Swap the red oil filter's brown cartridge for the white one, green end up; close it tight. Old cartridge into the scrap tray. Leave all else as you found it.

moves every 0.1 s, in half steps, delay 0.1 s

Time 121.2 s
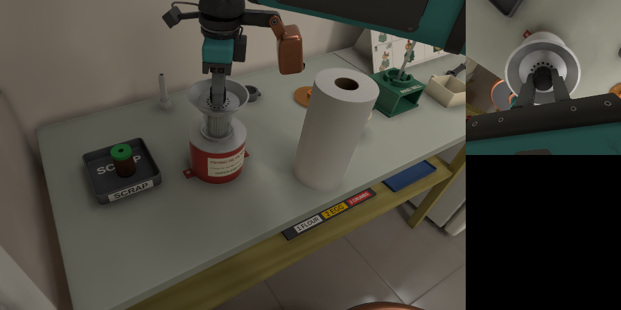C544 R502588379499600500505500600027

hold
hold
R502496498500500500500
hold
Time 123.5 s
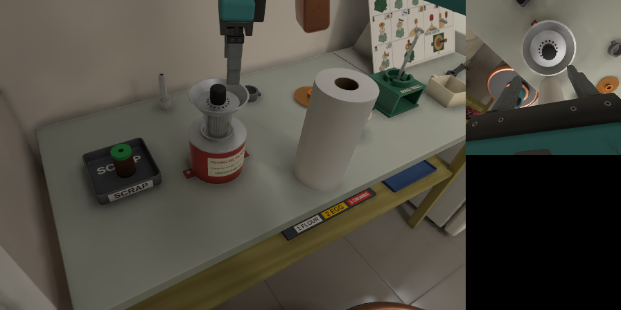C544 R509568374500600500495500600080

R535466472
R523478483
R514488489
hold
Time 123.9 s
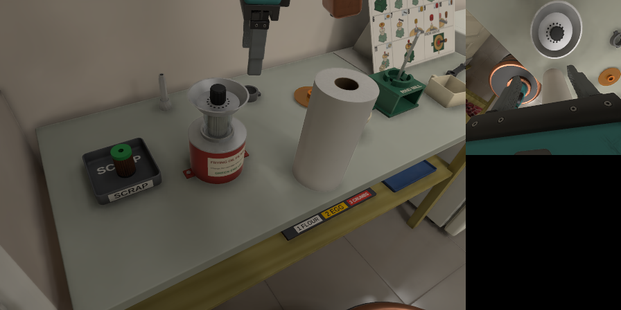C544 R516561369500600500495500600080

hold
hold
hold
hold
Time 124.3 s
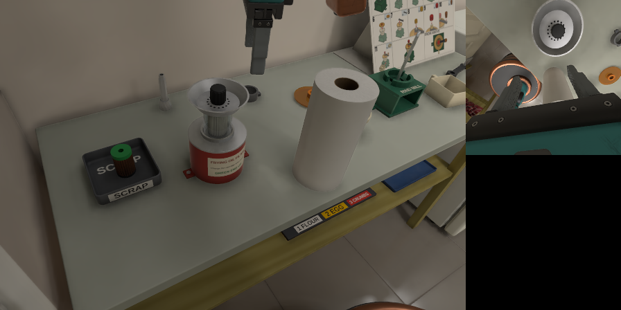C544 R517560368500600499495501600080

hold
hold
hold
hold
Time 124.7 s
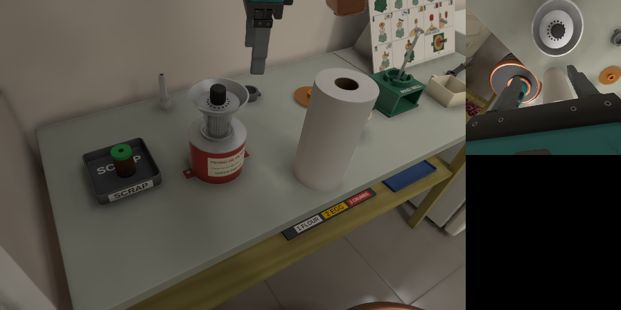C544 R517560368500600499495501600080

hold
hold
hold
hold
